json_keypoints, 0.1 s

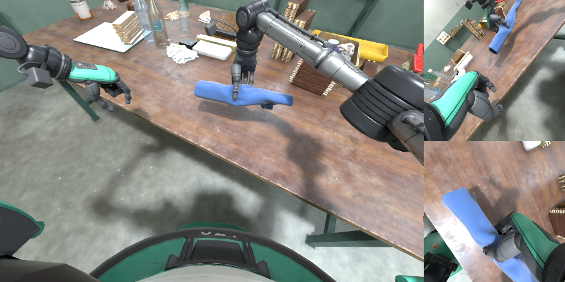R 552 -47 153, -57 1 -82, 82 -2 -57, 28, tips 20 18 125, 19 63 127, 4 58 127, -13 55 122, -28 52 109. L 445 305 193, -1 -1 -100, -70 72 0, 20, tips 15 -22 124, 16 -72 125, 6 -43 74, -10 -41 66, -21 -39 60. Base. Head 4 52. Camera 111 6 526, 55 4 -84, 6 -100 0
{"right": {"points": [620.5, -47.7, 251.6, 532.5, -46.0, 166.6, 571.8, -47.1, 139.3], "thumb": [20.1, 17.8, 124.8], "index": [18.9, 62.8, 126.7], "middle": [4.4, 58.3, 126.7], "ring": [-12.5, 55.3, 122.1], "little": [-28.1, 51.6, 109.4]}, "left": {"points": [446.0, 305.2, 312.7, 430.7, 319.1, 192.7, 458.9, 290.0, 192.6], "thumb": [14.6, -22.1, 123.8], "index": [15.6, -71.7, 125.2], "middle": [6.0, -43.5, 74.1], "ring": [-9.9, -40.6, 66.0], "little": [-21.4, -39.1, 59.7]}, "base": [0.0, 0.0, 0.000], "head": [0.064, 0.904]}

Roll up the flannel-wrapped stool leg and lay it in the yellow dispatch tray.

{"right": {"points": [619.7, -48.6, 252.7, 537.9, -46.9, 163.4, 565.0, -47.6, 144.6], "thumb": [18.2, 52.8, 114.5], "index": [19.5, 40.8, 118.7], "middle": [4.7, 46.2, 121.2], "ring": [-11.9, 50.6, 120.2], "little": [-27.6, 51.9, 108.8]}, "left": {"points": [444.7, 304.1, 313.7, 429.6, 318.1, 193.8, 457.7, 289.1, 193.6], "thumb": [14.6, -22.2, 123.9], "index": [15.2, -71.2, 125.1], "middle": [5.9, -43.6, 74.1], "ring": [-9.9, -40.7, 66.2], "little": [-20.7, -39.4, 58.9]}, "base": [0.5, 9.9, 0.011]}
